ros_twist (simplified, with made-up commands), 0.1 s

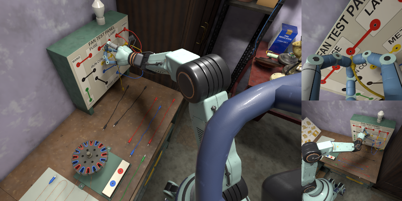R 639 -295 366, 99 -2 -10, -10 -17 -98, 6, tips 0 -9 130, 11 4 133, -10 3 133. Base. Camera 140 236 852, 26 -58 -77, -88 -46 5

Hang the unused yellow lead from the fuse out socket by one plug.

twist: {linear: {x: 0.021, y: 0.003, z: 0.000}, angular: {x: 0.04, y: -0.09, z: 0.00}}
gripper: {position: 0.000}
thumb: {thumb_x: 0.000, thumb_y: 0.000, thumb_z: 0.000}
index: {index_x: 0.000, index_y: 0.000, index_z: 0.000}
middle: {middle_x: 0.000, middle_y: 0.000, middle_z: 0.000}
cmd_vel: {linear: {x: 0.000, y: 0.000}, angular: {z: 0.00}}
